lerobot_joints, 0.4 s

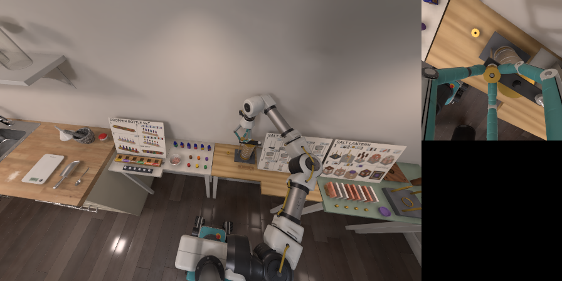R joints 103 26 -86 62 -86 102 -57, 647 -117 1105, 1 0 -100, 6 -100 0, 21, tips 0 -17 198, 15 9 198, -13 9 198. Torso joints 360. Base. Camera 77 4 1875, 56 9 -82, 16 -99 0
{"j1.pos": 103.0, "j2.pos": 26.5, "j3.pos": -86.2, "j4.pos": 62.0, "j5.pos": -85.8, "j6.pos": 102.2, "j7.pos": -57.1, "grip.pos": 12, "thumb_x.pos": 0.0, "thumb_y.pos": -17.2, "thumb_z.pos": 197.9, "index_x.pos": 14.7, "index_y.pos": 8.6, "index_z.pos": 198.4, "middle_x.pos": -13.5, "middle_y.pos": 9.1, "middle_z.pos": 198.1, "t1.pos": 360.4, "forward.pos": 0.0, "left.pos": 0.0, "turn_left.pos": 0.0}

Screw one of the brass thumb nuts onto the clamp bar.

{"j1.pos": 104.1, "j2.pos": 26.2, "j3.pos": -88.3, "j4.pos": 61.5, "j5.pos": -84.3, "j6.pos": 101.4, "j7.pos": 3.8, "grip.pos": 4, "thumb_x.pos": 0.0, "thumb_y.pos": -4.1, "thumb_z.pos": 192.9, "index_x.pos": -10.3, "index_y.pos": -5.3, "index_z.pos": 186.4, "middle_x.pos": 10.0, "middle_y.pos": -1.6, "middle_z.pos": 188.9, "t1.pos": 359.8, "forward.pos": 0.0, "left.pos": 0.1, "turn_left.pos": 0.0}
